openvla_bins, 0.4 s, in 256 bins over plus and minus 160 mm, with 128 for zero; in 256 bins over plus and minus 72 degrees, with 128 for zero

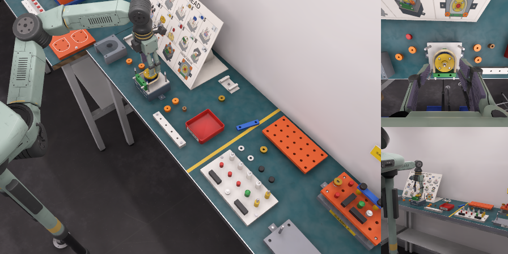R -154 -232 1377, 2 56 83, 59 66 -46, 64. Base. Camera 1144, -3 -56 -83

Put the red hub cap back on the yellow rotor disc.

124 98 124 128 128 128 64 128 128 128
